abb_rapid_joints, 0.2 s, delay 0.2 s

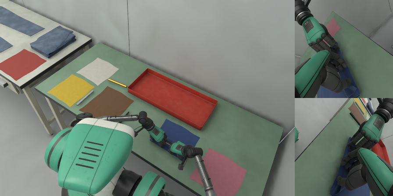R joints 37 65 -46 114 86 -54 -51, 438 -186 37, 18 -3 -98, 16 99 0, 30, tips 15 24 124, 21 70 125, 4 69 125, -13 70 122, -27 72 109. L joints 59 27 -68 94 76 -61 -47, 456 -51 36, 17 -3 -99, 16 99 -1, 31, tips 15 -24 124, 21 -70 125, 4 -69 125, -13 -70 121, -28 -72 109. Torso joints 253. Base. Camera -202 -317 1274, 58 31 -76, 49 -87 3
T_ROB_R: MoveAbsJ [37.3,64.8,-46.2,113.7,85.7,-54.3,-51.2], vmax, fine, tool0;
T_ROB_R: g_MoveTo 30.5;
T_ROB_R: Set_thumb [15.1,24.0,124.2];
T_ROB_R: Set_index [21.2,69.6,124.9];
T_ROB_R: Set_middle [3.9,69.3,125.4];
T_ROB_R: Set_ring [-12.7,70.0,121.6];
T_ROB_R: Set_little [-27.5,71.7,108.9];
T_ROB_L: MoveAbsJ [59.5,26.5,-67.7,94.4,76.2,-61.4,-46.6], vmax, fine, tool0;
T_ROB_L: g_MoveTo 30.9;
T_ROB_L: Set_thumb [14.8,-23.8,124.0];
T_ROB_L: Set_index [20.8,-69.9,124.8];
T_ROB_L: Set_middle [4.1,-69.5,125.2];
T_ROB_L: Set_ring [-12.7,-70.2,121.3];
T_ROB_L: Set_little [-27.5,-71.8,109.2];
Set_torso [252.7];
Set_base [0.0,0.0,0.0];

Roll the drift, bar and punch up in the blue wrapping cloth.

T_ROB_R: MoveAbsJ [38.8,62.1,-46.3,109.6,86.0,-55.7,-53.4], vmax, fine, tool0;
T_ROB_R: g_MoveTo 30.3;
T_ROB_R: Set_thumb [15.1,24.1,124.2];
T_ROB_R: Set_index [21.2,69.4,124.8];
T_ROB_R: Set_middle [3.9,69.8,124.9];
T_ROB_R: Set_ring [-12.2,70.0,122.2];
T_ROB_R: Set_little [-28.0,71.2,109.4];
T_ROB_L: MoveAbsJ [60.2,24.1,-67.3,89.4,77.4,-61.5,-49.6], vmax, fine, tool0;
T_ROB_L: g_MoveTo 27.6;
T_ROB_L: Set_thumb [15.8,-27.8,124.0];
T_ROB_L: Set_index [20.7,-69.7,124.7];
T_ROB_L: Set_middle [4.1,-68.5,125.2];
T_ROB_L: Set_ring [-12.7,-66.2,121.3];
T_ROB_L: Set_little [-27.5,-67.8,109.2];
